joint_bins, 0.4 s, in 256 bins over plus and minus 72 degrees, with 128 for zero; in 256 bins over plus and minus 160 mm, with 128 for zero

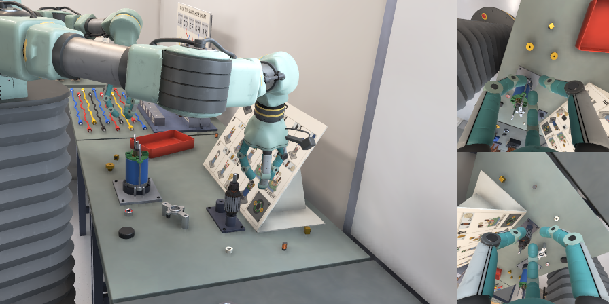R joints 89 71 -95 98 -113 86 9, 485 -423 973, 14 14 -98, -98 15 -12, 27, tips 0 -21 147, 19 11 147, -19 11 147. L joints 79 29 -79 110 -131 117 79, 435 85 984, -7 -7 -99, 79 61 -10, 24, tips 0 20 147, 17 -10 147, -17 -10 147. Torso joints 417. Base. Camera -199 -1061 1378, 63 69 -36, 76 -65 8

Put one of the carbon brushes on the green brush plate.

115 114 132 84 150 111 157 49 128 128 128 128 128 128 128 128 128 115 140 127 116 128 113 116 44 128 128 128 128 128 128 128 128 128 127 128 128 128
